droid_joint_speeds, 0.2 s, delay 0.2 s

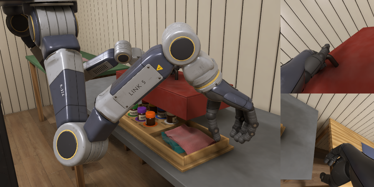R joints 93 40 -35 102 43 -97 -15, 333 -559 203, 0 1 -100, 92 -39 0, 26, tips 15 26 124, 21 67 125, 4 68 126, -12 68 121, -28 70 109. L joints -23 30 -23 90 -26 -64 43, 561 -93 187, 44 -13 -89, -88 11 -46, 0, tips 59 -99 79, 22 -53 78, 5 -53 80, -12 -50 76, -30 -52 78. Torso joints 616. Base. Camera -95 -894 474, 50 80 -32, 84 -54 -4

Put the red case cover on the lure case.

[0.00, 0.00, 0.00, 0.00, 0.00, 0.00, 0.00, 0.73, 0.000, 0.000, 0.000, 0.000, 0.000, 0.000, 0.000, 0.000, 0.000, 0.000, 0.000, 0.000, 0.000, 0.000, 0.000, -0.36, 0.00, -0.13, -0.12, -0.29, -0.21, 0.42, 1.00, 0.000, 0.000, 0.000, 0.000, 0.000, 0.000, 0.000, 0.000, 0.000, 0.000, 0.000, 0.000, 0.000, 0.000, 0.000, 0.000, 0.000, 0.000, 0.00]
